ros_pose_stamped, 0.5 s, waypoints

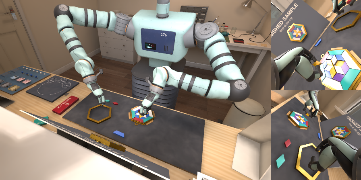R 464 -172 60, 2 4 -100, 51 86 4, 11, tips 14 22 90, 14 56 92, 5 36 62. L 430 61 52, 3 -2 -100, -98 20 -3, 6, tips 14 -26 90, 15 -50 92, 6 -38 52. Base. Camera 891 210 543, -74 -33 -59, -41 91 1
right_pose: {position: {x: 0.4639, y: -0.1715, z: 0.0603}, orientation: {x: 0.265, y: 0.964, z: 0.021, w: 0.005}}
right_gripper: {position: 0.0114}
right_thumb: {thumb_x: 0.0143, thumb_y: 0.0223, thumb_z: 0.0902}
right_index: {index_x: 0.0143, index_y: 0.0563, index_z: 0.0916}
right_middle: {middle_x: 0.0052, middle_y: 0.0362, middle_z: 0.0617}
left_pose: {position: {x: 0.4299, y: 0.0613, z: 0.0520}, orientation: {x: -0.630, y: 0.776, z: -0.016, w: 0.008}}
left_gripper: {position: 0.0059}
left_thumb: {thumb_x: 0.0144, thumb_y: -0.0257, thumb_z: 0.0898}
left_index: {index_x: 0.0150, index_y: -0.0504, index_z: 0.0917}
left_middle: {middle_x: 0.0056, middle_y: -0.0381, middle_z: 0.0524}
base: {forward: 0.0000, left: 0.0000, turn_left: 0.000}

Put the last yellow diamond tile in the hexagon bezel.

right_pose: {position: {x: 0.4833, y: -0.2242, z: 0.0543}, orientation: {x: 0.265, y: 0.964, z: 0.016, w: 0.005}}
right_gripper: {position: 0.0111}
right_thumb: {thumb_x: 0.0143, thumb_y: 0.0220, thumb_z: 0.0902}
right_index: {index_x: 0.0147, index_y: 0.0557, index_z: 0.0921}
right_middle: {middle_x: 0.0052, middle_y: 0.0363, middle_z: 0.0623}
left_pose: {position: {x: 0.3996, y: 0.0214, z: 0.0540}, orientation: {x: -0.689, y: 0.724, z: -0.014, w: 0.012}}
left_gripper: {position: 0.0000}
left_thumb: {thumb_x: 0.0147, thumb_y: -0.0309, thumb_z: 0.0877}
left_index: {index_x: 0.0161, index_y: -0.0445, index_z: 0.0890}
left_middle: {middle_x: 0.0056, middle_y: -0.0381, middle_z: 0.0523}
base: {forward: 0.0001, left: -0.0003, turn_left: 0.000}
